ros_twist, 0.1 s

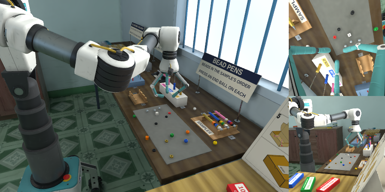R 620 -90 51, 1 -1 -100, -71 70 -1, 42, tips 0 -28 167, 24 14 167, -24 14 167. Base. Camera 332 -883 506, 19 87 -46, 98 -22 0

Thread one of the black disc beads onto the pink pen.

twist: {linear: {x: -0.048, y: -0.130, z: -0.086}, angular: {x: 0.00, y: -0.03, z: 0.06}}
gripper: {position: 0.043}
thumb: {thumb_x: 0.000, thumb_y: 0.000, thumb_z: 0.000}
index: {index_x: 0.000, index_y: 0.000, index_z: 0.000}
middle: {middle_x: 0.000, middle_y: 0.000, middle_z: 0.000}
cmd_vel: {linear: {x: 0.000, y: 0.000}, angular: {z: 0.00}}
